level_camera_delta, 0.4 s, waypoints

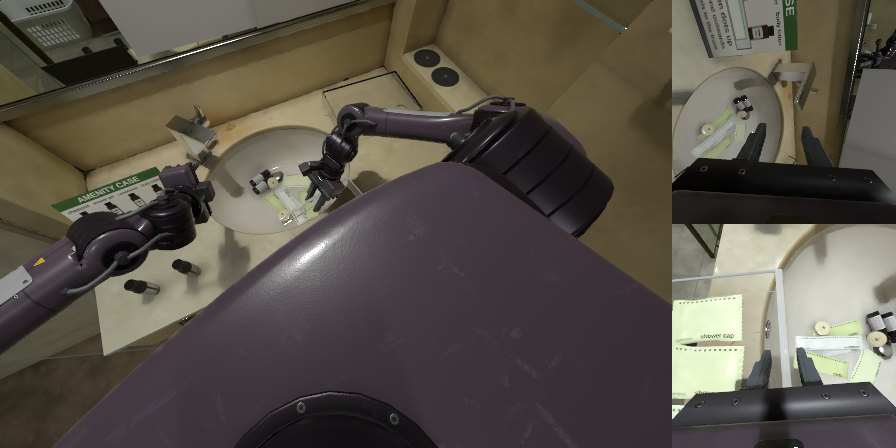R -69 683 359, -40 87 -29, -58 0 81, 34. L -309 482 317, -24 57 78, -10 -82 57, 48. Base. Head -45 67. Camera 1507, 0 92 39, 100 0 0

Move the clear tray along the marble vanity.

R500500500501501500466 L500501500500499500500
